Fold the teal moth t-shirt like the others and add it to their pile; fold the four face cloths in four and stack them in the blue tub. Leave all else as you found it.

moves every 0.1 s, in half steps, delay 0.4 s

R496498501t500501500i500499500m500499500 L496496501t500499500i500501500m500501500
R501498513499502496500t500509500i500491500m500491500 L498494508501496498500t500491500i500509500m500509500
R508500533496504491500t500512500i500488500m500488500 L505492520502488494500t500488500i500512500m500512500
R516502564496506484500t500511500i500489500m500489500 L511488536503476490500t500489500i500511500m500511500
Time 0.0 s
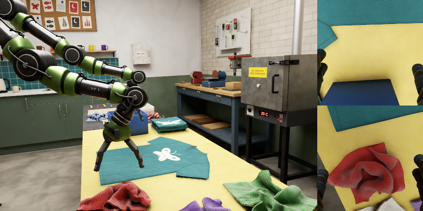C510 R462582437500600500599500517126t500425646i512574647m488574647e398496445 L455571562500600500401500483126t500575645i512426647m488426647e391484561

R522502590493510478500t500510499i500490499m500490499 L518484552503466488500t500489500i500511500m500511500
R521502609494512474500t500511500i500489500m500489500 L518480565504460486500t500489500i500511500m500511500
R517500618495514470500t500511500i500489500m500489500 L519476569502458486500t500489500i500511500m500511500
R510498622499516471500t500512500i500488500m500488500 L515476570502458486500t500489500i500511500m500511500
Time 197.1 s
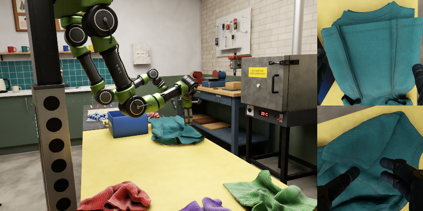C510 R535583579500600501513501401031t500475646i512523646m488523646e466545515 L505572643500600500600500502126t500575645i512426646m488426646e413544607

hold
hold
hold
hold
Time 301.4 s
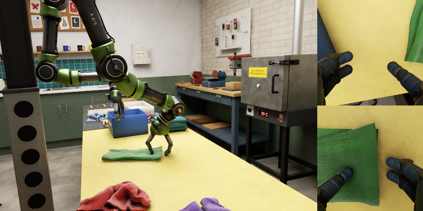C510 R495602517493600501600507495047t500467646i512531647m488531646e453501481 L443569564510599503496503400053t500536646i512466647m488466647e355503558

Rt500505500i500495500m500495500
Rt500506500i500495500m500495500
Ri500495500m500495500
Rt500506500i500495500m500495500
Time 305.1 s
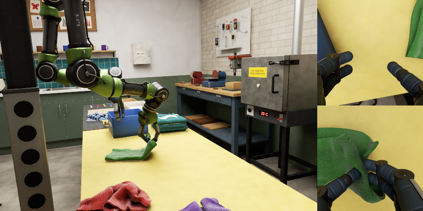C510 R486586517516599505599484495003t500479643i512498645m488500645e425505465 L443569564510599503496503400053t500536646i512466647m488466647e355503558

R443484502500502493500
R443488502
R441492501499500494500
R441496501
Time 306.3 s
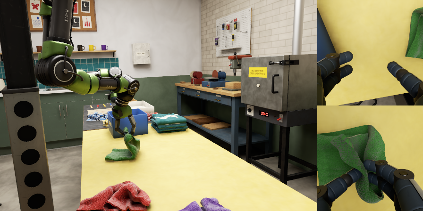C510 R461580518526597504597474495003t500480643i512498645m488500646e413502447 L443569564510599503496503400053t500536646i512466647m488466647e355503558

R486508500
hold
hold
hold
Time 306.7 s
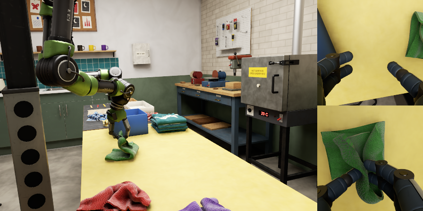C510 R454584519523597501597477495003t500480643i512498645m488500646e416502446 L443569564510599503496503400053t500536646i512466647m488466647e355503558

hold
hold
R500500500
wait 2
R496504499
R490510500499500497500
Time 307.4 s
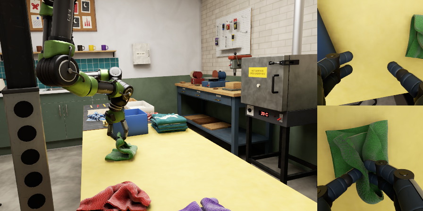C510 R452585519522597501597478495003t500480643i512498645m488500646e416502445 L443569564510599503496503400053t500536646i512466647m488466647e355503558

R483516500499500494500
R478520500498502492500
R476524500498502492500
R474524502498502492500
R474524502498500492500
R476526500498500492500
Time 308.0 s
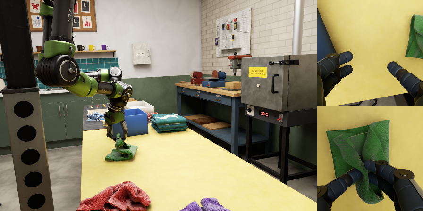C510 R451587519524597501597476495003t500480643i512498645m488500646e417502445 L443569564510599503496503400053t500536646i512466647m488466647e355503558

R477526501500502490500i500483490
R478526500500502490500
R480524501500502490500
R483522500500500493500
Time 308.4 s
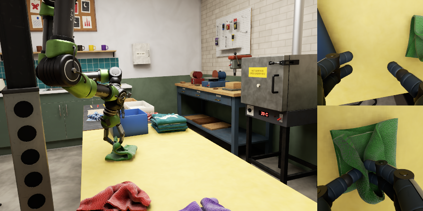C510 R447591519529596499596471494003t500480643i512498645m488500646e419502443 L443569564510599503496503400053t500536646i512466647m488466647e355503558

R486518500500500493500
R490514500
hold
R497504501
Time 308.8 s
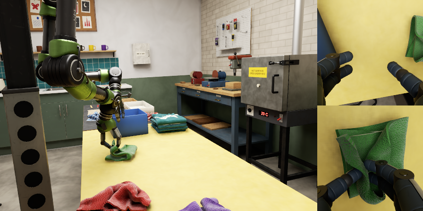C510 R444595519534594498594466494003t500480643i512498645m488500646e422502443 L443569564510599503496503400053t500536646i512466647m488466647e355503558

hold
hold
hold
R496498499t500518492i500487492m500486491
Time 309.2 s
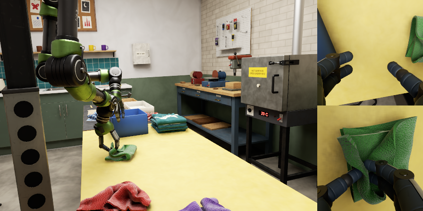C510 R442598519537593498593463494002t500480643i512498645m488501646e424502443 L443569564510599503496503400053t500536646i512466647m488466647e355503558

R493498500t500507498i500505499m500503498
R491498499t500493501i500519501m500518500
R491498499t500488503i500525502m500523501
R491498499t500485503i500527502m500526501
R490498500t500491502i500520501m500519501
R490498500t500497500i500511500m500510500
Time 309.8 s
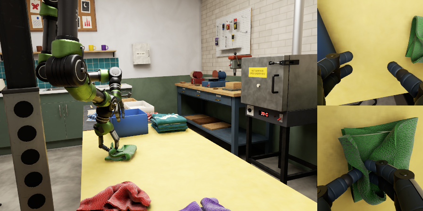C510 R441598519537593498593463494005t500481643i512502645m488503645e424502443 L443569564510599503496503400053t500536646i512466647m488466647e355503558

R490498500i500504500
R491498499
R490498500
R490498500
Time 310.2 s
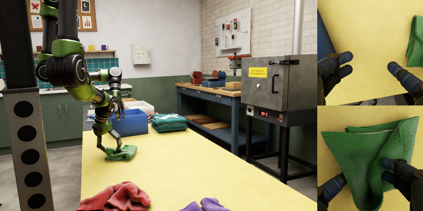C510 R440598519537593498593463494043t500468646i512527647m488528647e425502442 L443569564510599503496503400053t500536646i512466647m488466647e355503558

R490498500
R493498500
R491498499
R486498500
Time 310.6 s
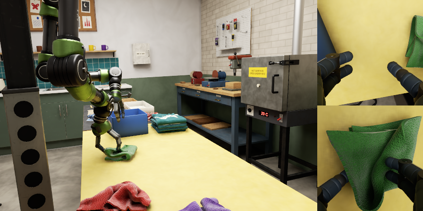C510 R439597519537593498593463494046t500468645i512531647m488531647e426502442 L443569564510599503496503400053t500536646i512466647m488466647e355503558

R476498500499500502500
R466496501499500504500
R460492502501500506500
R462482498502500508500
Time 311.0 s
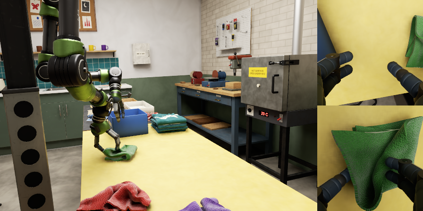C510 R437597519537593498593463494046t500468645i512531647m488531646e426502442 L443569564510599503496503400053t500536646i512466647m488466647e355503558

R469470496501498513500
R483460493503498517500
R493454493502498518500
R508456488503498517500
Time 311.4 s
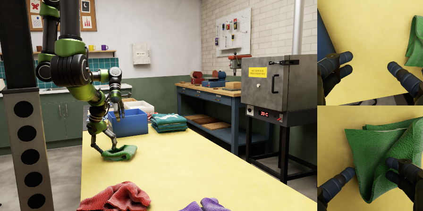C510 R432596520536593498593464494046t500468645i512531647m488531646e428502442 L443569564510599503496503400053t500536646i512466647m488466647e355503558

R517458485503498514500
R527464482503498509500
R531468480
R535472478503500502500
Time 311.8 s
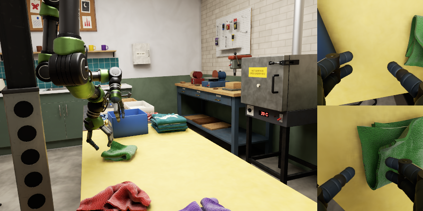C510 R429590519526596500596474494046t500468645i512531647m488531647e426500437 L443569564510599503496503400053t500536646i512466647m488466647e355503558

R537474477502500501500
R537476477502500501500
R536476479502498501500
R536476479501498503500
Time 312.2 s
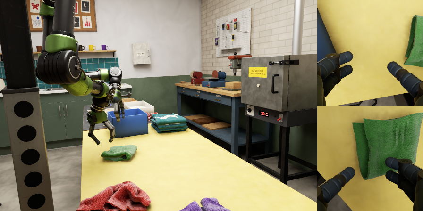C510 R433584516521598502598479495046t500468645i512531647m488531646e420499434 L443569564510599503496503400053t500536646i512466647m488466647e355503558

R537476477501500503500
R539476478501500503500
R537476477502500501500
R535478480502500501500
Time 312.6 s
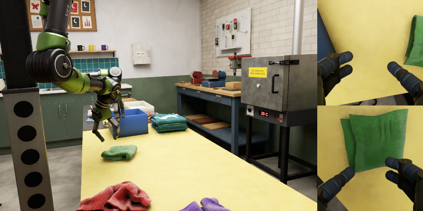C510 R439580513520598503598481495046t500468645i512531647m488531647e415498433 L443569564510599503496503400053t500536646i512466647m488466647e355503558

R530480482502500501500
R523484487
R517488490
R511492495500500500500
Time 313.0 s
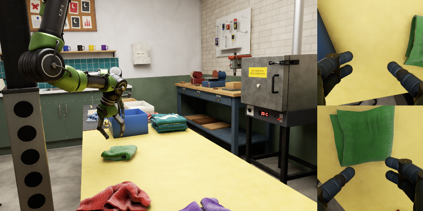C510 R446575508518598504598483495046t500468645i512531647m488531647e406497436 L443569564510599503496503400053t500536646i512466647m488466647e355503558

hold
hold
hold
R513498502502506501500t500496500i500504500m500504500 L501502491t500504500i500496500m500496500
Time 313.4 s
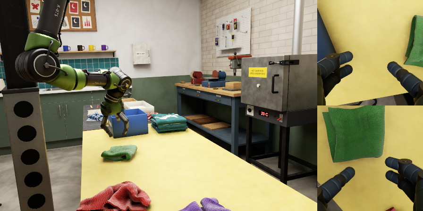C510 R450573506517598505598483495046t500468645i512531647m488531647e404497438 L443569564510599503496503400053t500536646i512466647m488466647e355503558

R530496506503516502500t500495500i500505500m500505500 L504504481t500507500i500492500m500492500
R553492512504526501500 L509508470501498503500m500493500
R567490515506534502500 L512510462
R578488517506538502500 L514510459499498502500
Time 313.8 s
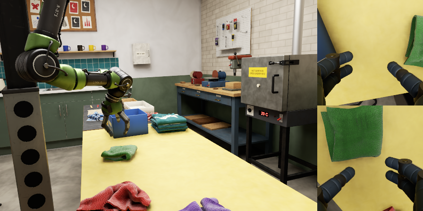C510 R450573506517598505599484495046t500468645i512531647m488531647e404497438 L443569564510599503496503400053t500536646i512466647m488466647e355503558

R581488517506540502500 L513512456499498502500
R581488519506540502500 L513514453498498503500
R579488523506542502500 L513516453498496503500
R574490526506542502500 L511516456498496503500
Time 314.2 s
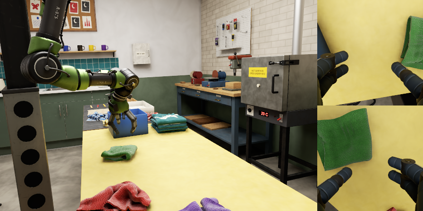C510 R459571508516599505597485479055t500463645i512535647m488535646e403499444 L444570559509600503496504400067t500542646i512459647m488459647e356504560

R568494528505540503500 L510518461498498503500
R563496531505540503500 L510520464498498503500
R562498533504540505500 L510524464498498503500
R560498536504540505500 L509524462498498503500
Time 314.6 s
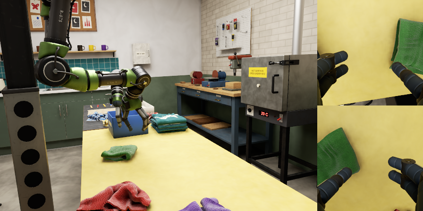C510 R475569512516599505588488454056t500463645i512536647m488536646e409503455 L447573551506600503498503400067t500542646i512458647m488458647e359504562

R560498536505540506500 L509524462498498503500
R560498536505540506500 L508524464498498503500
R558498535504540505500 L508524464498498503500
R555498533505538503500 L507524466498498503500
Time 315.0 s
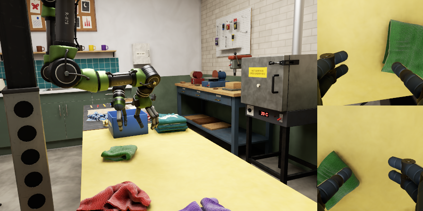C510 R484569517514599504577491436056t500463645i512536647m488536646e415504459 L449576545504600502499502400067t500542646i512458647m488458647e361505563

R547498530505534503500 L506520470498498503500
R537498523503526502500 L504516476
R526498518502518501500 L504510483499498502500
R515498510502510501500 L502506489
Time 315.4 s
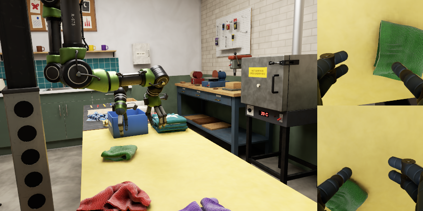C510 R495569523511599503560495420056t500463645i512536647m488536646e423505464 L451581539502600501501501400067t500542646i512458647m488458647e365505564

L499502494
R500500500500502500500
hold
hold
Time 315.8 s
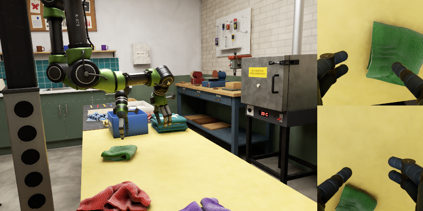C510 R501569527510599503547498412056t500463645i512536647m488536646e429505467 L452583535500600500502500400067t500542646i512458647m488458647e368505564

hold
L498506496497500501500t500498499i500502500m500502500
L497516493494498501500t500490498i500508499m500508499
L497526491491498499500t500497500i500503500m500503500
L495532487488498499500t500489498i500510499m500509499
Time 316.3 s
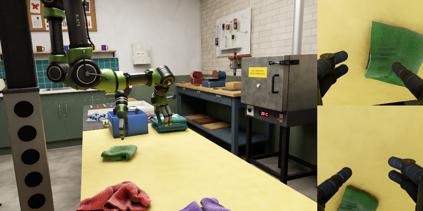C510 R502569528510599503546498411056t500463645i512536647m488536646e430505468 L452584535500600500502500400067t500542646i512458647m488458647e369505564

L493536485487496498500t500504501i500498501m500498501
L493538485486496500500
L495536487487496498500m500496500
L496532488488498499500i500498500m500498500
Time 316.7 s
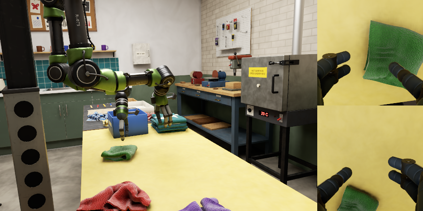C510 R502569528510599503546498411056t500463645i512536647m488536646e430505468 L452586534500600497502497400056t500536645i512463646m488463646e369505564

L497524491491498499500
L496518492493498500500
L496514495
L497512498
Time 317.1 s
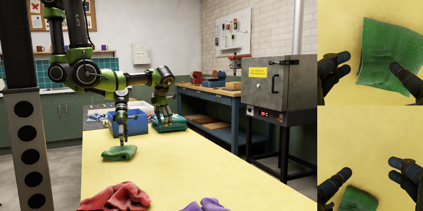C510 R502569528510599503546498411056t500463645i512536647m488536646e429505468 L451592531500599489504489401060t500539646i512462647m488462647e370505564

L498514499
L498516499
L498518499
L498518499
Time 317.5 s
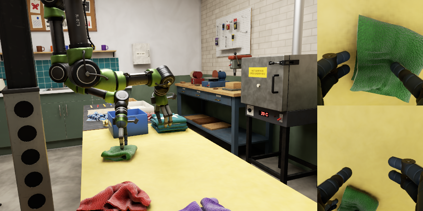C510 R502569528510599503546498411056t500463645i512536647m488536646e429505468 L450596530501599485506485401062t500540646i512461647m488461647e372505563

L500516500
L498514499
L497512501
L497510501
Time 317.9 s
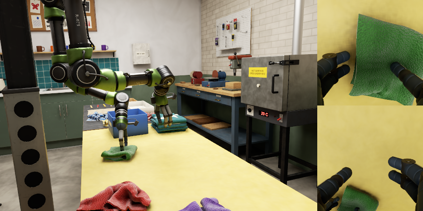C510 R502569528510599503546498411056t500463645i512536647m488536646e429505468 L450599530501599485506485401062t500540646i512461647m488461647e373505563

hold
Lm500499500
R500498500 Li500499500
hold
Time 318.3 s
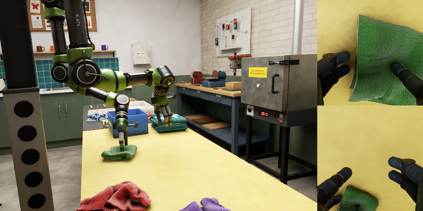C510 R502569528510599503546498411056t500463645i512536647m488536646e429505468 L451601530501599485506485401062t500540646i512461647m488461647e375505563

Lt500499500
Li500498501m500498501
Lt500495500i500505501m500505501
hold
Lt500495500i500505500m500505500
Lt500495500i500505500m500505500
Lt500495500i500505500m500505500
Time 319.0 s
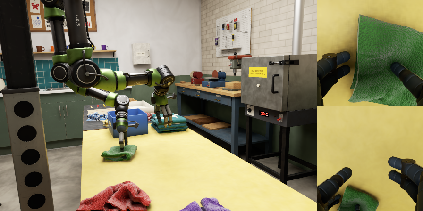C510 R502569528510599503546498411056t500463645i512536647m488536646e430505468 L451601530501599485506485401061t500540646i512462646m488462646e375505563

Lt500495500i500505500m500505500
Lt500495500i500505500m500505500
Lt500495500i500505500m500505500
Lt500499500i500505500m500505500
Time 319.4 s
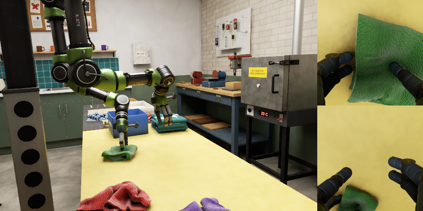C510 R502569528510599503546498411056t500463645i512536647m488536646e430505468 L451601530501599485506485401055t500538646i512466646m488466646e375505563

Li500505500m500505500
Li500505500m500504500
Li500505500m500504500
Li500505500m500504500
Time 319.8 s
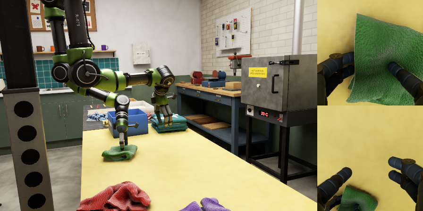C510 R502569528510599503546498411056t500463645i512536647m488536646e430505468 L451602530501599484506484401048t500536646i512472646m488471646e375505563

Li500505500m500504500
Li500505500m500504500
Li500505500m500504500
Li500505500m500504500
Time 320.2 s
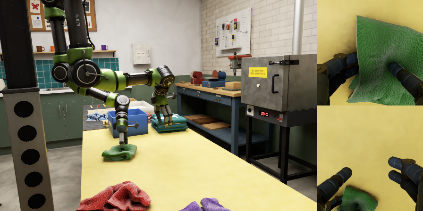C510 R502569528510599503546498411056t500463645i512536647m488536646e430505468 L451602530501599484506484401043t500536646i512478646m488476646e375505563

Li500505500m500504500
Li500505500m500504500
Li500505500m500504500
Li500505500m500504500
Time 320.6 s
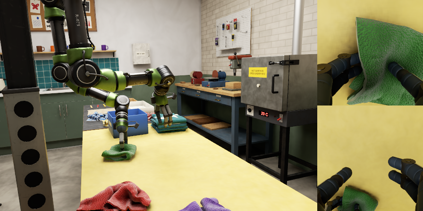C510 R502569528510599503546498411056t500463645i512536647m488536646e430505468 L451602530501599484506484401038t500536646i512483647m488480646e375505563

Li500505500m500505500
Li500505500m500505500
Li500505500m500505500
Li500505500m500505500
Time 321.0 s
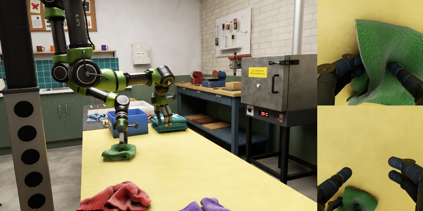C510 R502569528510599503546498411056t500463645i512536647m488536646e430505468 L451602530501599484506484401033t500537646i512488647m488484646e375505563

Li500506500m500505500
Li500506500m500505500
Lm500506500
Lm500506500
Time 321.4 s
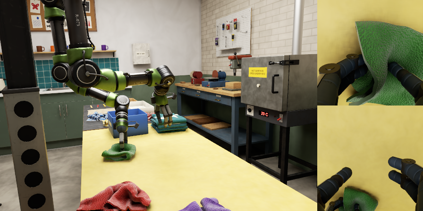C510 R502569528510599503546498411056t500463645i512536647m488536646e430505468 L451602530501599484506484401029t500537646i512493647m488488647e375505563

Lt500499500m500506499
Li500502499m500502499
Lt500488498i500509496m500508496
Lt500478494i500516491m500514492
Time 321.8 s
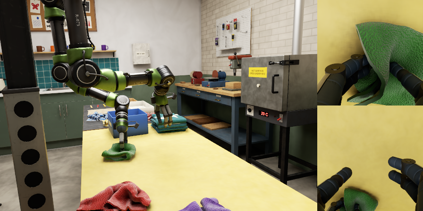C510 R502569528510599503546498411056t500463645i512536647m488536646e430505468 L451602530501599484506484401024t500537646i512498647m488493647e375505563

Lt500471491i500520488m500519489
Lt500474492m500517491
hold
hold
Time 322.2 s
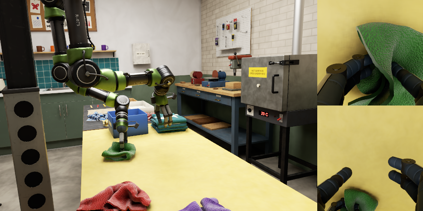C510 R502569528510599503546498411056t500463645i512536647m488536646e430505468 L451602530501599484506484401019t500535645i512501646m488498646e375505563

Lm500516492
Lt500477493
hold
hold
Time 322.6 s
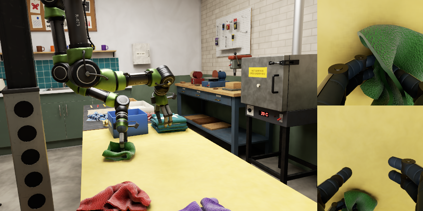C510 R502569528510599503546498411056t500463645i512536647m488536646e430505468 L451602530501599484506484401009t500529643i512504644m488501644e375505563

Lm500516491
hold
L496496502
L497480505504500501500
L498458511508498498500
L499432516511496498500
L499414523512490496500
L497410529509482497500
L496412534508472496500
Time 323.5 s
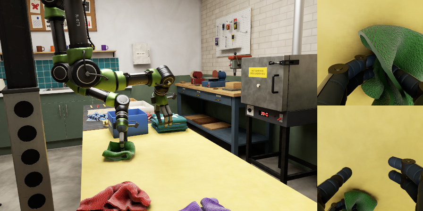C510 R502569528510599503546498411056t500463645i512536647m488536646e430505468 L451601530501599485506485401008t500528643i512504644m488502645e374505563

L496412538506464495500
L497412544507458493500
L496410545507458493500
L497410547507458493500
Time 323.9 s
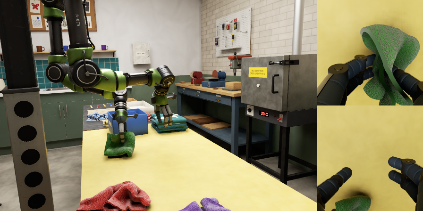C510 R502569528510599503546498411056t500463645i512536647m488536646e430505468 L451586534504600492512491401008t500528643i512504644m488502645e364505564

L496410548506458492500
L497414551505456493500
L499422558505456493500
L501434562503456495500
